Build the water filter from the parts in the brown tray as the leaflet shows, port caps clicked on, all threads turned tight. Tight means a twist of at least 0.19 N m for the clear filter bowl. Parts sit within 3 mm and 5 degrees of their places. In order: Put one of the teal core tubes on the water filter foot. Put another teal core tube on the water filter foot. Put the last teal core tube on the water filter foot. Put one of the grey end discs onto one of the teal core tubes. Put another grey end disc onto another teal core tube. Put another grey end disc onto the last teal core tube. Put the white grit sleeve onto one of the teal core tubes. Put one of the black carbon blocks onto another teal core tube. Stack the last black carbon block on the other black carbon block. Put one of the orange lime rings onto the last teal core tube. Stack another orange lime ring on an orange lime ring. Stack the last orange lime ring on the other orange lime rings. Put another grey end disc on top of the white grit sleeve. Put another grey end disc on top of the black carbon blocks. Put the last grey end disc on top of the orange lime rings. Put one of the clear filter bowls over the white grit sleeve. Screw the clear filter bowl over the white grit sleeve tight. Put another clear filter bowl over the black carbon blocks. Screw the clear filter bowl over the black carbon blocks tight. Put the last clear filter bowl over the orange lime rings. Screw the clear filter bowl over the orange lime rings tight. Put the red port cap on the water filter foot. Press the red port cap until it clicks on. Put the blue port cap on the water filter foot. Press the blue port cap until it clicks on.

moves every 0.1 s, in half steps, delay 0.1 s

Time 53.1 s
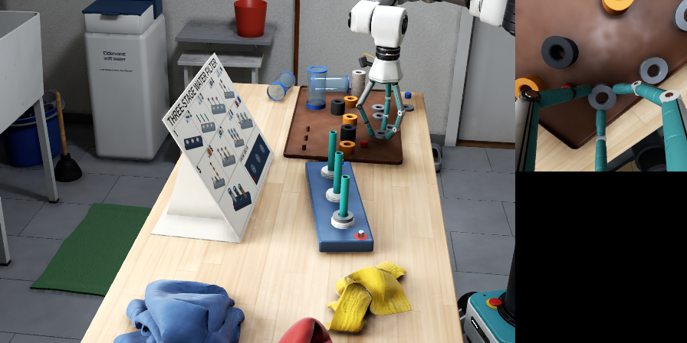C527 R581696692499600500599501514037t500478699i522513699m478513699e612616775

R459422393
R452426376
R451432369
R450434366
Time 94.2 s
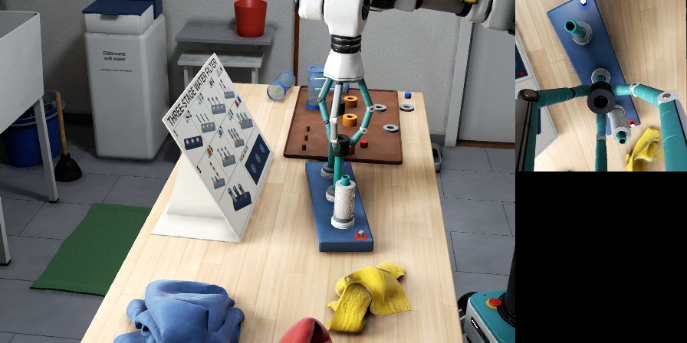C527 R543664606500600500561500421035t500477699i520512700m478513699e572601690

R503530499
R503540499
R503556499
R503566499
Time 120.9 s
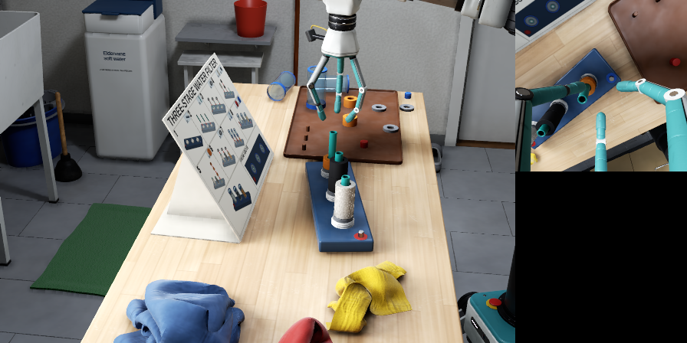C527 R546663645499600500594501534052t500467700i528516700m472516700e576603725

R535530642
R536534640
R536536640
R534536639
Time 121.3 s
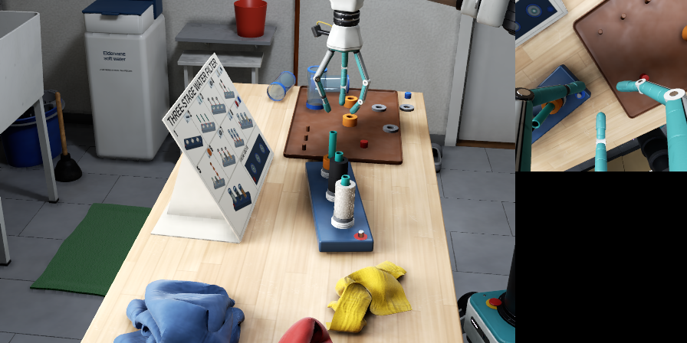C527 R551668667500600500594500534053t500467700i528516700m472516700e585607745

R534536641e591522617
R535536642
R535536642
R536536640
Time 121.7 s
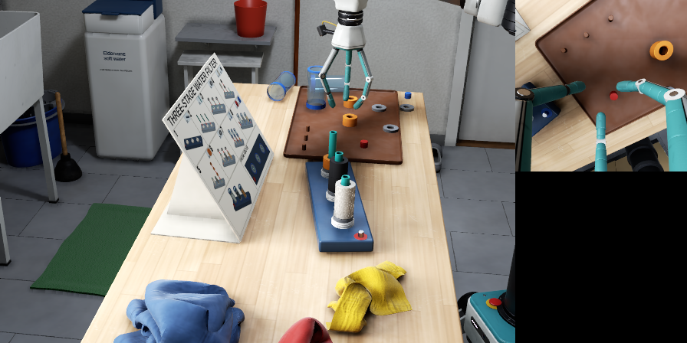C527 R556673689500600500594500534053t500467700i528516700m472516700e599611763

R534540639
R533544632
R531550623
R526558596
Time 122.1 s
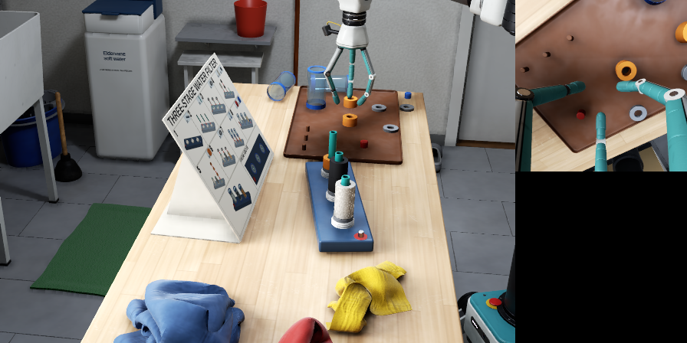C527 R562680710500600500594500534053t500467700i528516700m472516700e616614777

R519562568
R511556538
R505542518
R504524506
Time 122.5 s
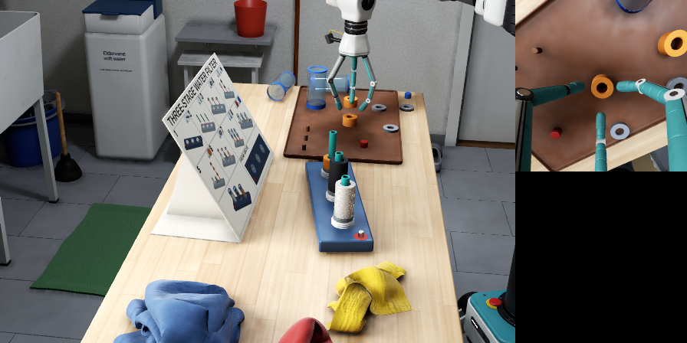C527 R565689721500600500594500534053t500467700i528516700m472516700e627617783

hold
R503504499
hold
hold
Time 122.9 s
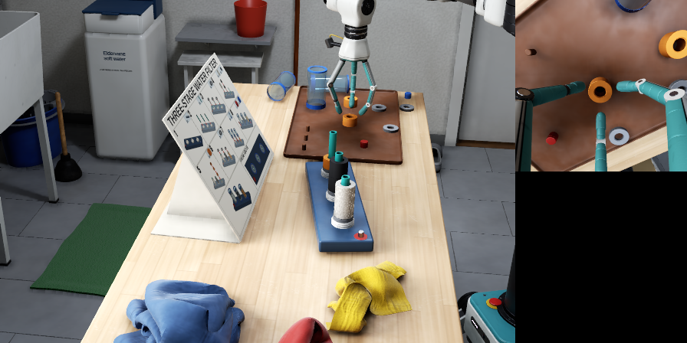C527 R565692722500600500594500534053t500467700i528516700m472516700e628618784

hold
R502506496
R502514496
R502528496499500502500
R501534498
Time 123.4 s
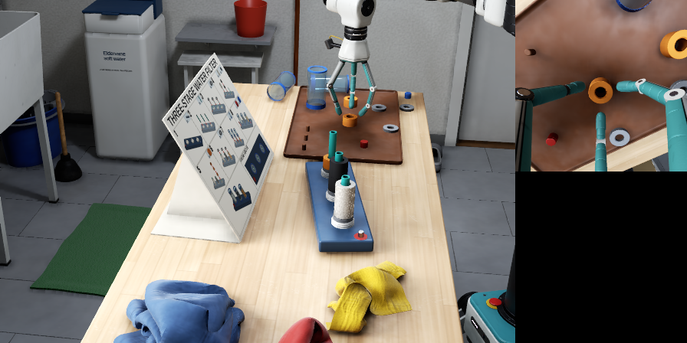C527 R565693722500600500594500534053t500467700i528516700m472516700e628618784

R501532498
R503524499
R501514498
R503506499500500500500
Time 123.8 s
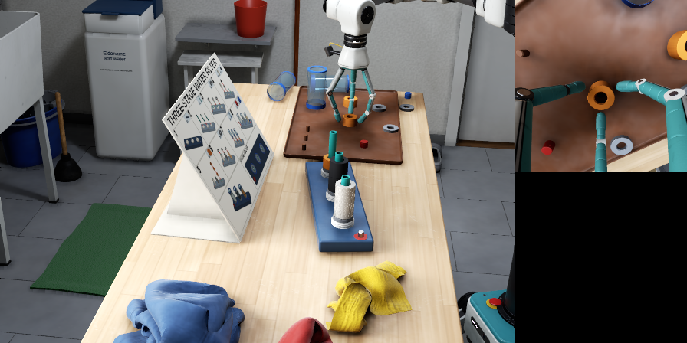C527 R565698721500600500594500534053t500467700i528516700m472516700e628619784

hold
hold
hold
Rt500504500i497498500m503499500
Rt500506500i495497500m505497500
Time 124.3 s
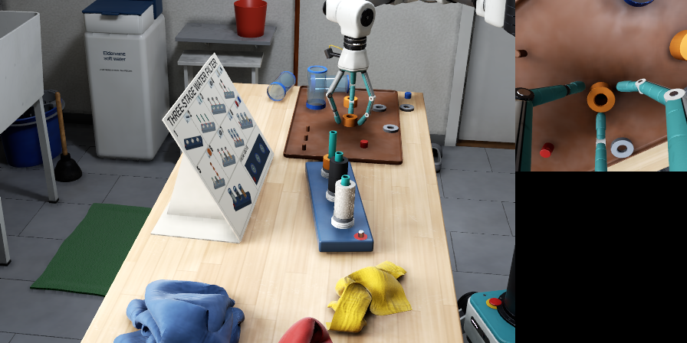C527 R565699722500600500594500534053t500467700i528516700m472516700e628619784

Rt500506500
Rt500506500i495497500m505497500
Rt500506500i495497500m505497500
Rt500507500i495497500m505497500
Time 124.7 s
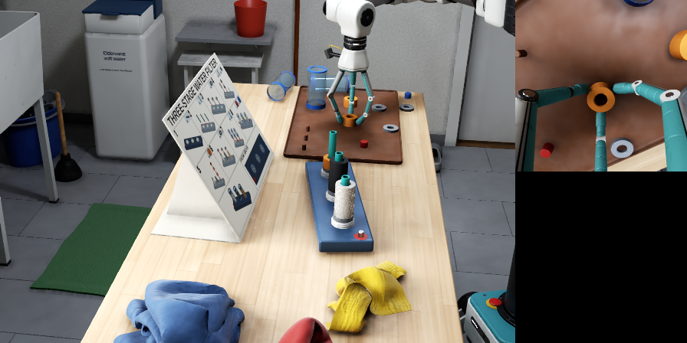C527 R565699722500600500594500534039t500474700i523513700m477513700e628619784

Rt500503499i497499499m503499499
Rt500507497i492495497m508495497
R502496496t500508497i490494496m510494496
R502484496
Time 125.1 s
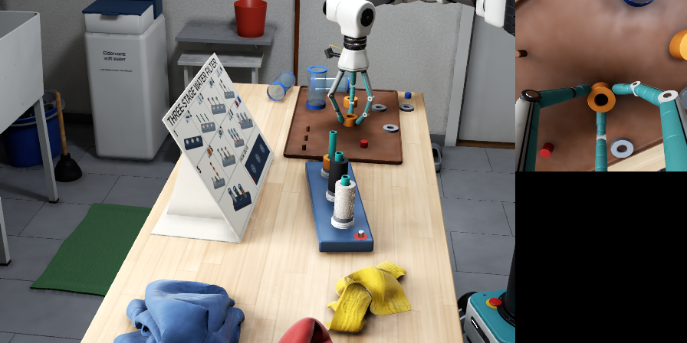C527 R565699722500600500594500534035t500477700i521513700m479513700e628619784

R501468494t500507498m509494497
R499446482
R494432464
R488424435e450480475
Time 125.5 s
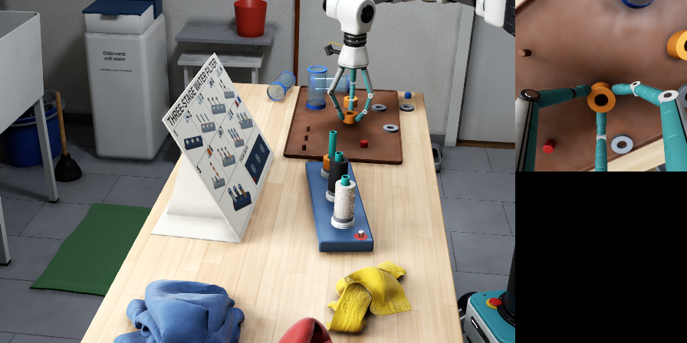C527 R565697721500600500594500534034t500477699i521512699m479512699e628619784

R482424406
R477430383
R475436374
R474442367
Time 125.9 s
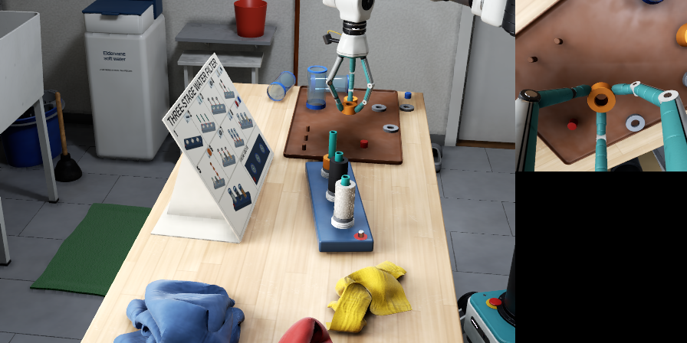C527 R562685709500600500594500534034t500477699i521512699m479512699e617616778

R474444367
R473444364
R475444365e412470404
R475444365e417468398
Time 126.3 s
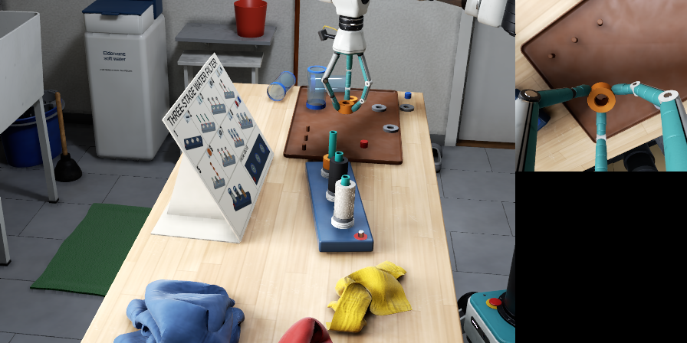C527 R557677692500600500594500534034t500477699i521512699m479512699e601612765

R474444367e425464395
R474446367
R474446367
R475446365
